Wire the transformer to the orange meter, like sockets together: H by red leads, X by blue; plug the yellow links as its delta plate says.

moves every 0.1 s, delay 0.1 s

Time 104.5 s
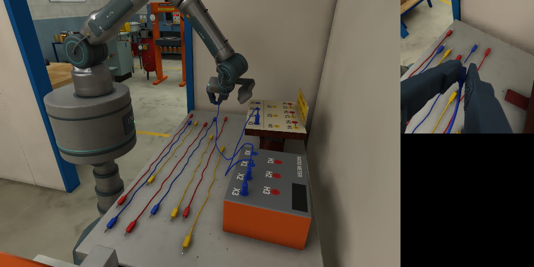C528 R518594503484574565599516506011e462482482

R528475476467489499500
R531476475466491495500
R534477474467492491500
R537479473467493488500
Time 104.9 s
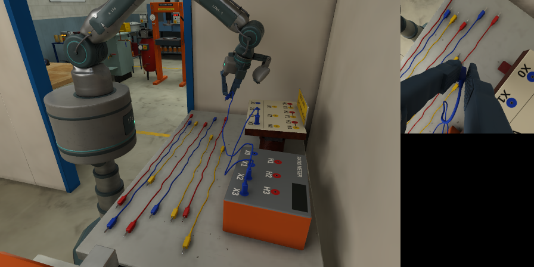C528 R529584493479595524598518512011e461477493

R540484470469495485500
R541489470471496483500
R537498473477496484500
R529507478482496486500
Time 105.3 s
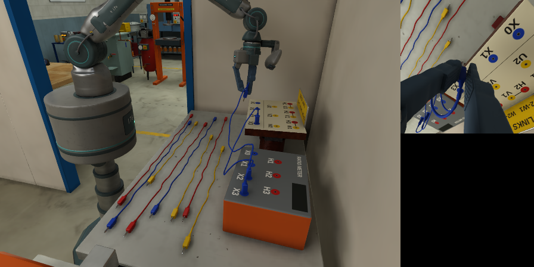C528 R545579481497598482599505513011e460474501

R519513484488497489500
R511514489492498492500
R505511494496499495500
R502508497
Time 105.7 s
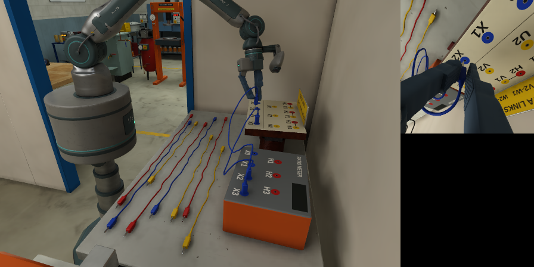C528 R552584474511594468598495517011e462476503

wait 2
R499498500
hold
R499499500
R500503497
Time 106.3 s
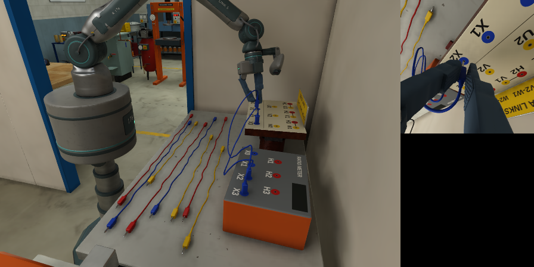C528 R552586474512594467598494517011e463477503

R501507495
R502507494
R501505495
R499504498
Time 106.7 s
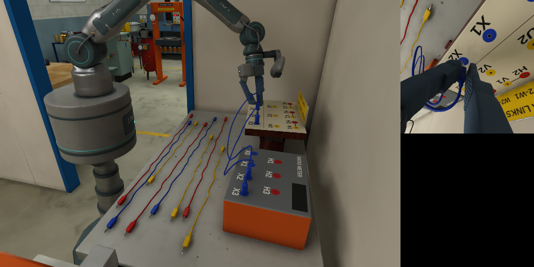C528 R553588472512594467598494517011e464479502

R498504500
R499505501
R499506501
hold
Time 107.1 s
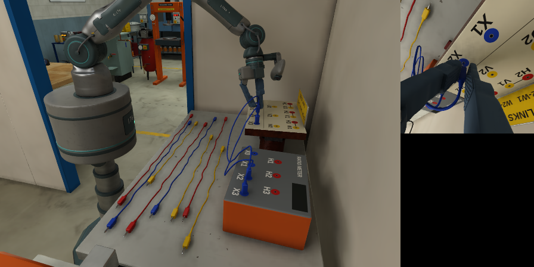C528 R553591471512594467598494517011e465480501

hold
R499502501500500500500
hold
hold
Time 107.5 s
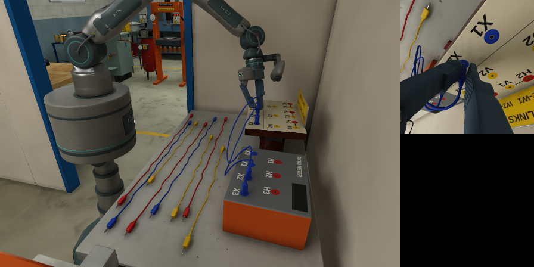C528 R553591471512594467598494517011e465480501

R499506500
R499511500
R499513500
R499515500
